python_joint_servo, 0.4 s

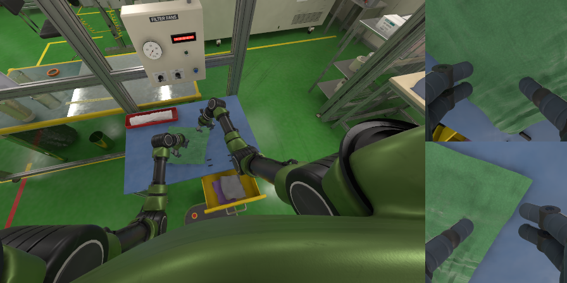R joints -6 24 68 39 -90 83, 620 -93 867, 10 0 -99, 20 -98 2, 45, tips 0 -32 145, 12 31 147, -12 30 146. L joints -13 0 100 26 -69 138, 501 80 870, 0 0 -100, 62 -79 0, 46, tips 0 32 145, 12 -31 147, -12 -31 147. Torso joints 704. Base. Camera 96 -15 1690, 45 -11 -88, -23 -97 0
right.servo_j([-0.112, 0.422, 1.179, 0.679, -1.572, 1.451])
right.gripper.move(0.045)
right.move_thumb(0.000, -0.032, 0.145)
right.move_index(0.012, 0.031, 0.147)
right.move_middle(-0.012, 0.030, 0.146)
left.servo_j([-0.220, 0.007, 1.741, 0.455, -1.204, 2.410])
left.gripper.move(0.046)
left.move_thumb(0.000, 0.032, 0.145)
left.move_index(0.012, -0.031, 0.147)
left.move_middle(-0.012, -0.031, 0.147)
torso.move(0.704)
base.move(0.000, 0.000, 0.000)

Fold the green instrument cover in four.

right.servo_j([-0.145, 0.410, 1.196, 0.622, -1.732, 1.217])
right.move_thumb(0.000, -0.031, 0.145)
right.move_index(0.012, 0.032, 0.147)
left.servo_j([-0.160, 0.057, 1.678, 0.381, -1.144, 2.534])
left.gripper.move(0.045)
